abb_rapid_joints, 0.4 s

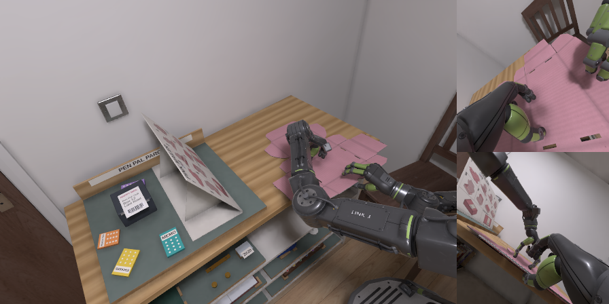R joints 9 18 -64 118 -68 -54 73, 415 36 41, 82 19 -54, 51 16 84, 35, tips 15 20 125, 24 70 125, 6 70 125, -10 40 66, -21 39 59. L joints 67 20 -64 65 89 -69 -46, 568 42 19, 0 0 -100, -17 99 0, 63, tips 15 -7 124, 24 -84 125, 7 -86 126, -10 -40 66, -22 -39 59. Torso joints 385. Base. Camera 29 669 785, 68 -32 -66, -51 -85 -12
T_ROB_R: MoveAbsJ [9.0,17.9,-64.1,118.1,-68.2,-54.3,72.6], vmax, fine, tool0;
T_ROB_R: g_MoveTo 35.1;
T_ROB_R: Set_thumb [14.9,20.0,125.0];
T_ROB_R: Set_index [23.8,70.1,125.4];
T_ROB_R: Set_middle [6.2,70.0,125.2];
T_ROB_R: Set_ring [-9.9,39.9,66.5];
T_ROB_R: Set_little [-20.9,38.8,59.5];
T_ROB_L: MoveAbsJ [67.3,20.4,-64.0,64.6,88.9,-68.7,-46.1], vmax, fine, tool0;
T_ROB_L: g_MoveTo 62.6;
T_ROB_L: Set_thumb [15.1,-7.5,124.0];
T_ROB_L: Set_index [23.5,-84.3,125.1];
T_ROB_L: Set_middle [6.9,-85.7,125.6];
T_ROB_L: Set_ring [-9.6,-40.4,66.2];
T_ROB_L: Set_little [-21.6,-39.3,59.3];
Set_torso [384.5];
Set_base [0.0,0.0,0.0];

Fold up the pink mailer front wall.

T_ROB_R: MoveAbsJ [14.9,15.8,-60.1,119.8,-54.7,-55.0,62.8], vmax, fine, tool0;
T_ROB_R: g_MoveTo 23.7;
T_ROB_R: Set_thumb [15.2,26.4,123.8];
T_ROB_R: Set_index [23.5,70.1,125.4];
T_ROB_R: Set_middle [6.1,70.1,125.1];
T_ROB_R: Set_ring [-10.0,39.9,66.8];
T_ROB_R: Set_little [-21.4,38.8,59.5];
T_ROB_L: MoveAbsJ [66.6,20.2,-64.3,63.9,88.7,-68.3,-46.9], vmax, fine, tool0;
T_ROB_L: g_MoveTo 63.0;
T_ROB_L: Set_thumb [14.3,-8.7,125.1];
T_ROB_L: Set_index [23.7,-87.5,126.1];
T_ROB_L: Set_middle [6.0,-85.8,125.7];
T_ROB_L: Set_ring [-10.1,-40.4,66.0];
T_ROB_L: Set_little [-21.4,-39.2,59.7];
Set_base [0.1,0.0,0.0];
